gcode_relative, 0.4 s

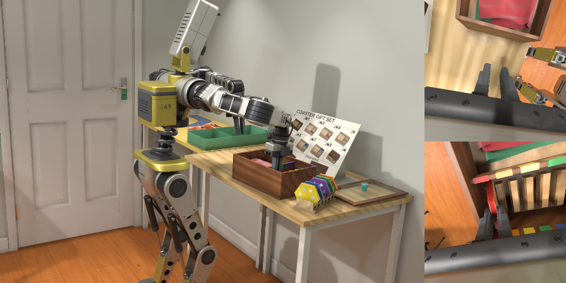R 286 -370 95, -7 -1 -100, 100 6 -7, 9. L 338 -38 182, 0 -26 -97, -100 -6 1, 18. Base. Camera -922 -1793 686, 52 82 -25, 85 -53 4

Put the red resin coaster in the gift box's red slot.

T1 G91 G1 X-0.3 Y-0.2 Z-0.3 A0.0 B0.0 C0.0 S8.1
